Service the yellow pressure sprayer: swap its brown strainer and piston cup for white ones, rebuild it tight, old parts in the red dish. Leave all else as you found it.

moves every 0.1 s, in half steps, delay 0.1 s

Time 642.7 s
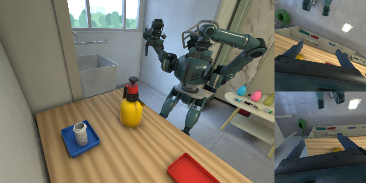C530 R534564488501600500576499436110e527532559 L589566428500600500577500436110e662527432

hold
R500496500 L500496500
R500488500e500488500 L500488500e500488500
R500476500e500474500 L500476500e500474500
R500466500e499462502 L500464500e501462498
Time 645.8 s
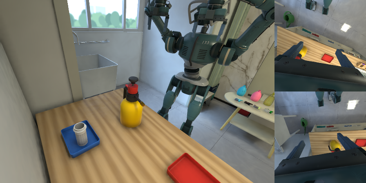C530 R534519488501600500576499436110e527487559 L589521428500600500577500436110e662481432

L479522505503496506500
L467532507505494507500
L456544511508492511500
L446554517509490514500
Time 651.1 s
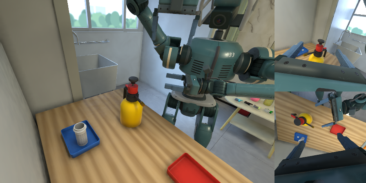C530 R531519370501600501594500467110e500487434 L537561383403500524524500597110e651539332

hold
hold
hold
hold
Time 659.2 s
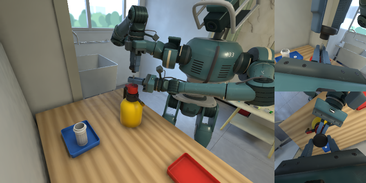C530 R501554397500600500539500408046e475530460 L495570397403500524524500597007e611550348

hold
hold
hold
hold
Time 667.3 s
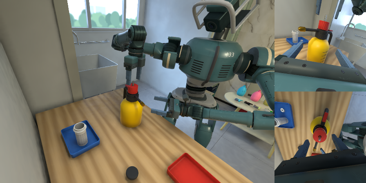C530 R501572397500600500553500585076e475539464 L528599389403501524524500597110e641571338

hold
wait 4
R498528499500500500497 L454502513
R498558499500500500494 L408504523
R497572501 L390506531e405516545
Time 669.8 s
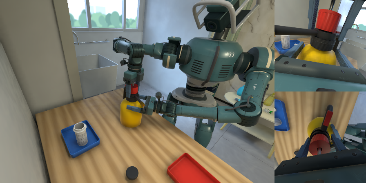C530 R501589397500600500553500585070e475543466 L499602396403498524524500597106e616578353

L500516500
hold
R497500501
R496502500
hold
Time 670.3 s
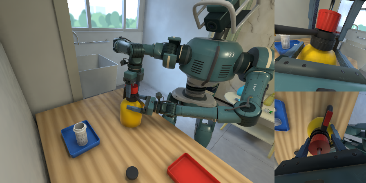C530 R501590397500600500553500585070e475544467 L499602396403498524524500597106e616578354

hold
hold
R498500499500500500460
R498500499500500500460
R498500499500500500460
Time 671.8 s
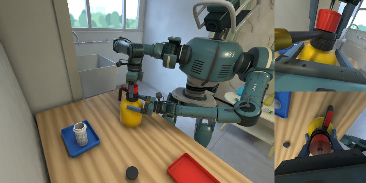C530 R501590397500600500510500600059e476544467 L499602396403498524524500597106e616578354

R499512502503456499500
hold
hold
L498516499499500495510
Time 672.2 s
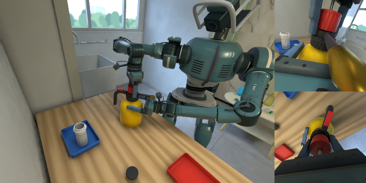C530 R501590397500600499471501596059e476544467 L499602396403498524524500597106e616579354

hold
L501506498499500497500
L506494497
L520482493
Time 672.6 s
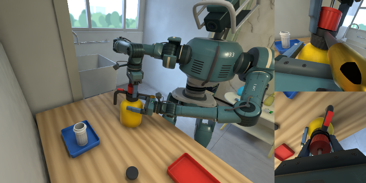C530 R501590397500600499471501596059e475544467 L499603396403499524524500597110e616578353

L547482486
L570492483
L579498479e564484456
R499512502503492499500 L581498480e567484460
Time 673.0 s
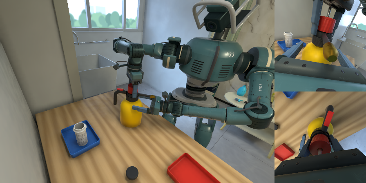C530 R501590397500600499471501596059e476544467 L508600394403500524524500597110e623576347

R499512502503454499500 L582498478e571486465
R499512502503412499500 L576498479
R499512502502392501500 L546500487
R499512502502388501500 L515502497
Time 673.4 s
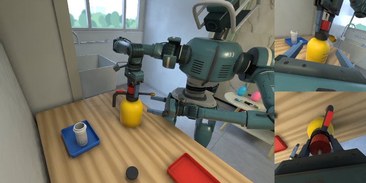C530 R501589396500600499441501581059e476544467 L526599389403500524524500597110e638572339

R499512502503386502500
R499512502503388502500
R498512503503388502500
R498512503502388504500
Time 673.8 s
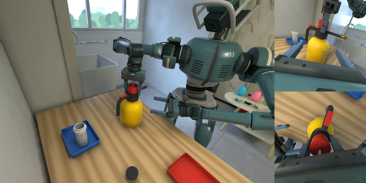C530 R501589396501600499401501512059e476544467 L528599389403500524524500597110e640573339

R498512503502388504500
R496512502502386504500
R496512502502386504500
R496512502501388503500
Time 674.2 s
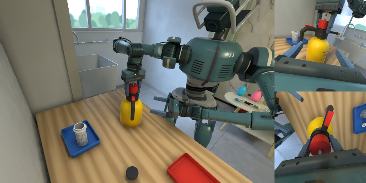C530 R501589396501600500424501435059e476544467 L528599389403500524524500597110e640573339

R496512502501388503500
R497512501501388503500
R497512501501388503500
R497510501499388502500
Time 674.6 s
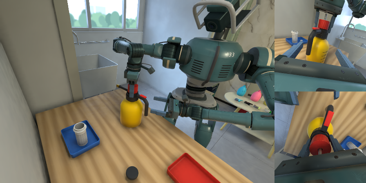C530 R501589397501600500496500400059e475544466 L528599389403500524524500597110e640573339

R497510501500386500500
R497510501502386501500
R497510501502388501500
R497510501502388501500 L498500499
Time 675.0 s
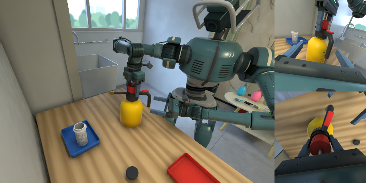C530 R501589397500600500571500430059e475544466 L528599389403500524524500597110e640573339

R497510501501388503500
R497510501501394503500
R497506501501434503500
R497500501501474503500
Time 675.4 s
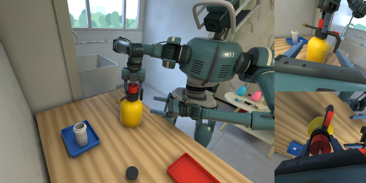C530 R501589397501600500600499502059e475544467 L528599389403500524524500597110e640573339

hold
R499500502501500503514
hold
hold
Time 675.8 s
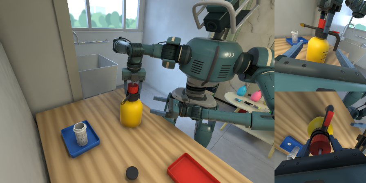C530 R501589397500600500599500513063e476544467 L528599389403500524524500597110e640573339

hold
R500496500500502500500
R500476500500516500500
R498458499500536500500
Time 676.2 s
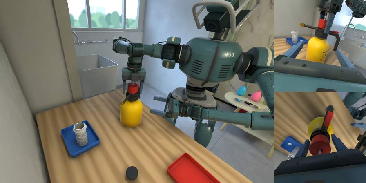C530 R501588397500600500599500513073e475544466 L528599389403500524524500597110e640573339

R501468498500566500500
R501488498498590499500
R500500500498602499500
R499502502500606500500
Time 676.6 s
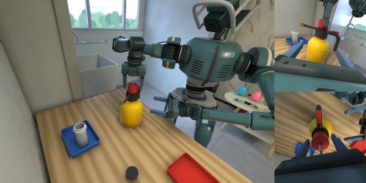C530 R501582397500600500595500469073e475543465 L528599389403500524524500597110e640573339

R500500500500606500500
R500500500498606499500
R500500500498606499500
R500500500500606500500
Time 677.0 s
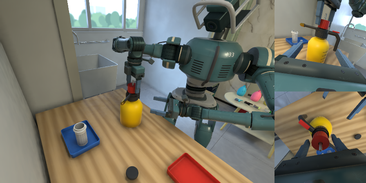C530 R501582397500600500545500411073e475543465 L528599389403500524524500597110e640573339

R500500500500604500500
R500502500498604499500
R500500500498606499500
R500500500500606500500
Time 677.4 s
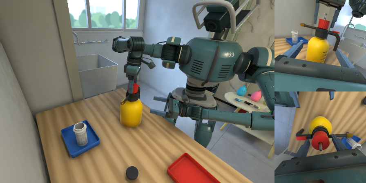C530 R501582397500600500470500405073e475543465 L528599389403500524524500597110e640573339

R500500500500606500500
R500500500498606499500
R500500500498606499500
R500500500500604500500e499498497
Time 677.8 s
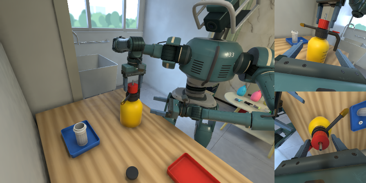C530 R501582397500600500411500454073e475543465 L528599389403500524524500597110e640573339

R500500500500604500500
R500500500500606500500
R500502500500606500500
R500504500500602500500
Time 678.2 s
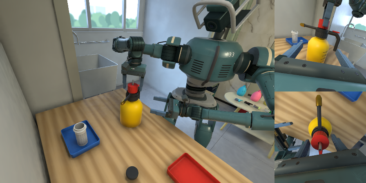C530 R501582397500600500404500529073e475543465 L528599389403500524524500597110e640573339

R500524500500578500500
R500542500500552500500
R500534500500526500500
hold
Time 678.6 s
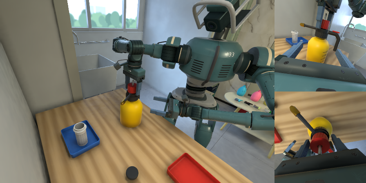C530 R501587397500600501437499577073e475543466 L528599389403500524524500597110e640573339

hold
R500500500500500500460
R500500500500500500460
R500500500500500500460
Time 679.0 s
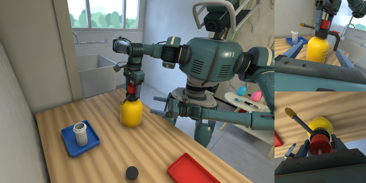C530 R501589397500600501440500580071e475543466 L528599389403500524524500597110e640573339

R500500500500500500460
R500500500500500500490
R500500500500500500490
R499500502500500500490
hold
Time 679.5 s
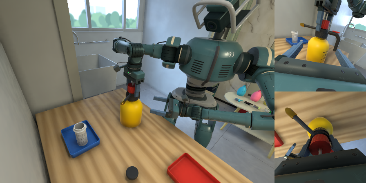C530 R501589397500600501440499580059e475543466 L528599389403500524524500597110e640573339

hold
R500500500
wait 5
R503500499 L501500503
hold
hold
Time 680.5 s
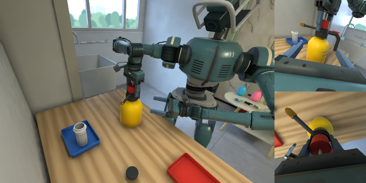C530 R501589397500600501440499580059e475543466 L528599389403500524524500597110e640573339

R502500501
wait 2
R500506500500496500500
R500510500500484500500
R500510500500448500500
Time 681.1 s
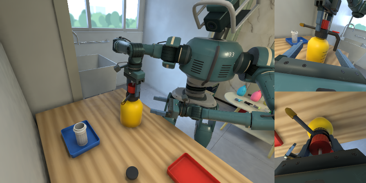C530 R501589397500600501438499578059e475543466 L528599389403500524524500597110e640573339

R500510500500410500500 L498502499
R500510500500390500500
R500510500500386500500
R499510502500386500500
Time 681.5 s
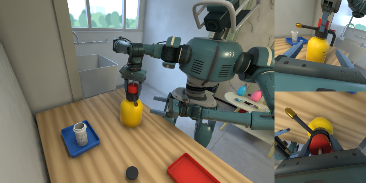C530 R501589397500600500403500525059e475543466 L528599389403500524524500597110e640573339

R499510502502386501500
R500510500502386501500
R499510502502386501500
R499510502502386501500
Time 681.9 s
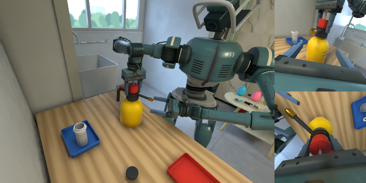C530 R501589397500600500417500445059e475544466 L528599389403500524524500597110e640573339

R499510502502388501500
R499510502501388503500
R499510502501386503500
R499510502502386501500
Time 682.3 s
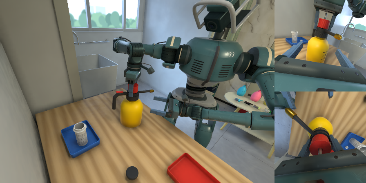C530 R501588397500600500484500401059e475544466 L528599389403500524524500597110e640573339

R499510502502386501500
R499510502502386501500
R499510502502386501500
R499510502502386501500
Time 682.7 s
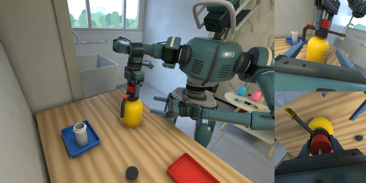C530 R501588397500600500563500422059e475544466 L528599389403500524524500597110e640573339

R499510502502386501500
R499510502502386501500
R499510502501394503500
R499506502501432503500
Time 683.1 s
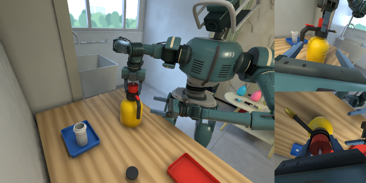C530 R501588397501600500600499493059e475544466 L528599389403500524524500597110e640573339

R499500502
hold
R499500502501500503514
hold
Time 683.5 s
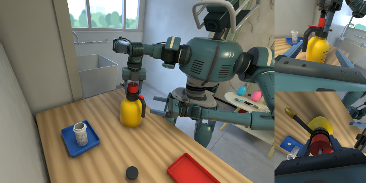C530 R501588397501600500599499513059e475544467 L528599389403500524524500597110e640573339

hold
hold
R500496500500502500500
R500476500500516500500
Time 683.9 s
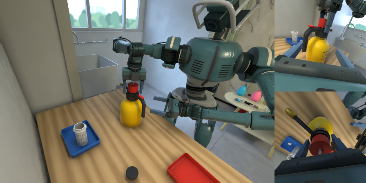C530 R501588397500600500599500513073e475544466 L528599389403500524524500597110e640573339

R500458500500536500500
R501466498500566500500
R500488500500594500500
R500500500500608500500
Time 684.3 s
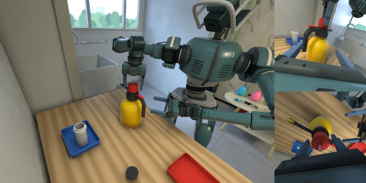C530 R501582397500600500597500477073e475543465 L528599389403500524524500597110e640573339

R500500500500610500500
R500500500498610499500
R500502500498610499500
R500502500500610500500
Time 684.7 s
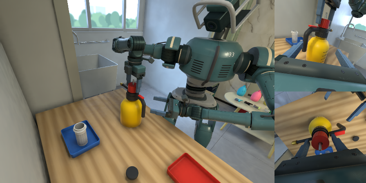C530 R501582397500600500550500414073e475543465 L528599389403500524524500597110e640573339

R500500500500610500500
R500500500498610499500
R500500500498610499500
R500500500500610500500
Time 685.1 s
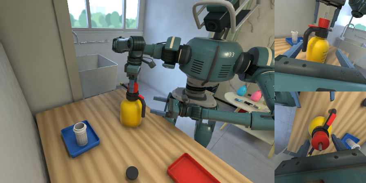C530 R501582397500600500472500404073e475543465 L528599389403500524524500597110e640573339

R500500500500610500500
R500500500498610499500
R500500500498610499500
R500500500500610500500
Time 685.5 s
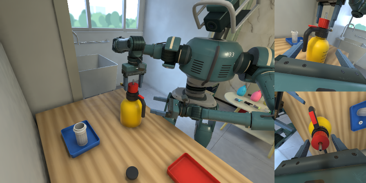C530 R501582397500600500411500455073e475543465 L528599389403500524524500597110e640573339

R500500500500610500500
R500500500500610500500
R500500500500610500500
R500500500500610500500
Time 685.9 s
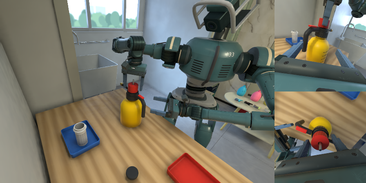C530 R501582397500600500406500534073e475543465 L528599389403500524524500597110e640573339

R500500500500610500500
R500500500500610500500
R500500500500610500500
R500500500499610502500
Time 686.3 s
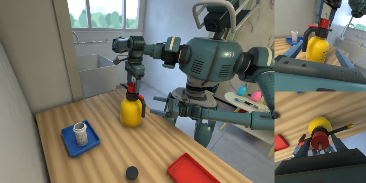C530 R501582397500600501460499592073e475544465 L528599389403500524524500597110e640573339

R500504500497604501500
R500524500498580499500
R500542500500554500500
R500534500500526500500
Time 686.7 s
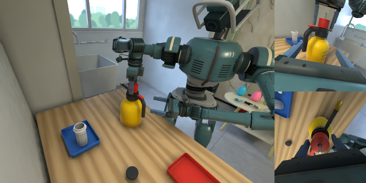C530 R501585397500600500525500597073e475544466 L528599389403500524524500597110e640573339

R500512500500508500500
R500500500
R500500500500500500460
R500500500500500500460
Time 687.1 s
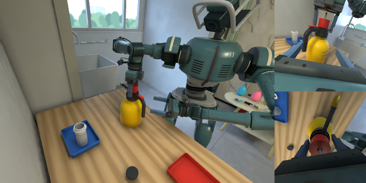C530 R501588397499600500532500595072e475544466 L528599389403500524524500597110e640573339

R500500500500500500460
R500500500500500500460
R500500500500500500490
R500500500500500500490
R500500500500500500490
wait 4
R500506500500496500500
R500510500500486500500
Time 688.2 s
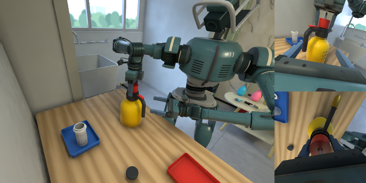C530 R501588397499600500533500595059e475544466 L528599389403500524524500597110e640573339

R500510500500450500500
R500510500500414500500
R500510500500398500500
R500510500502396501500
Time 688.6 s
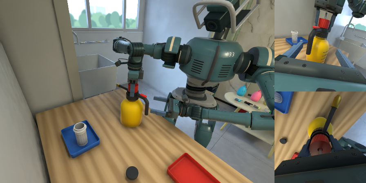C530 R501588397499600500499500600059e475544466 L528599389403500524524500597110e640573339

R500510500502394501500
R500510500502394501500
R500510500502394501500
R499510502502394501500
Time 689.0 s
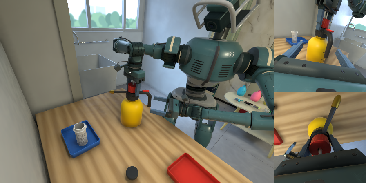C530 R501588397500600500429500571059e475544466 L528599389403500524524500597110e640573339

R499510502502394501500
R499510502502394501500
R499510502502394504500
R499510502502394504500
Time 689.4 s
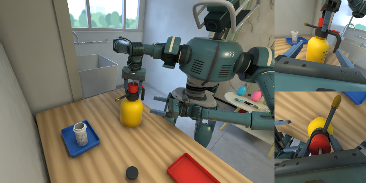C530 R501588397500600499400501501059e476544467 L528599389403500524524500597110e640573339

R499510502501394503500
R499510502501394503500
R499510502501394503500
R499510502501402503500
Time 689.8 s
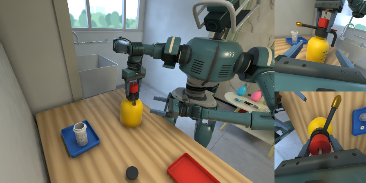C530 R501588397501600500428500431059e475544466 L528599389403500524524500597110e640573339

R499510502501438503500
hold
hold
R499510502499498502500
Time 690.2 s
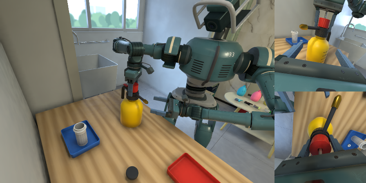C530 R501588397500600500466500406059e475544466 L528599389403500524524500597110e640573339

hold
hold
L455502511
L411502523
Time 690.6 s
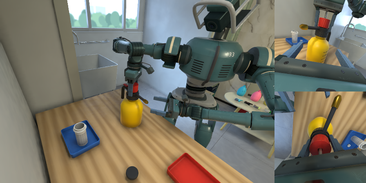C530 R501588397500600500467500406059e475544466 L527600389403500524524500597110e640573339

L392502528e406508543
L396504525
L412506521
L433510517
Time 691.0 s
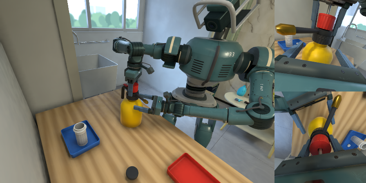C530 R501588397500600500467500406059e475544466 L505600395403500524524500597110e623575347

L463510509
L487510502
L498508499
hold
